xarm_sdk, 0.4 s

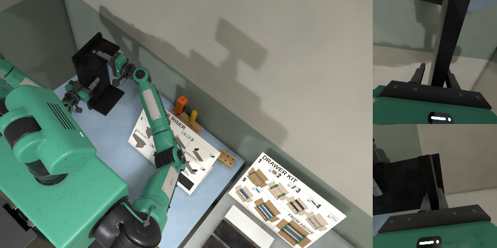R 523 394 412, -18 98 -1, -2 0 100, 16. L 495 452 236, 98 19 2, -19 98 -1, 50. Base. Camera 14 -324 1378, 45 22 -86, 63 -77 14
right.set_servo_cartesian([522.8, 393.6, 411.8, 90.4, 1.0, -169.4])
right.set_gripper_position(123)
left.set_servo_cartesian([494.9, 452.0, 235.8, -28.7, 88.9, -17.9])
left.set_gripper_position(385)
base.move(0.0, 0.0, 0.0)

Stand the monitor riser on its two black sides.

right.set_servo_cartesian([522.4, 393.3, 414.5, 89.2, 1.1, -169.4])
right.set_gripper_position(0)
left.set_servo_cartesian([494.1, 451.5, 235.9, -24.4, 88.8, -13.6])
left.set_gripper_position(0)
base.move(0.1, 0.0, 0.0)
